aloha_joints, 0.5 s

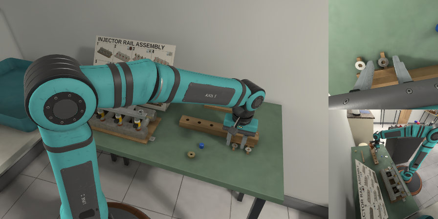R joints 12 1 113 0 66 -42, 623 -120 24, 0 0 -100, -49 87 0, 41. Camera 50 -420 671, 48 62 -62, 78 -63 -3
[0.210, 0.015, 1.978, -0.001, 1.149, -0.727, 0.37]

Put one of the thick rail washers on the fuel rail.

[0.210, 0.019, 1.985, -0.001, 1.138, -0.727, 0.37]
